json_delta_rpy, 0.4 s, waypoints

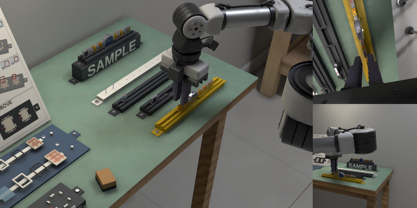R 560 -131 877, 0 -1 -100, -97 24 -1, 12. Camera 227 855 1688, 29 -72 -63, -90 -42 7

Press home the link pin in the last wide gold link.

{"arm": {"position": {"x": 6.8, "y": -2.1, "z": -2.4}}}
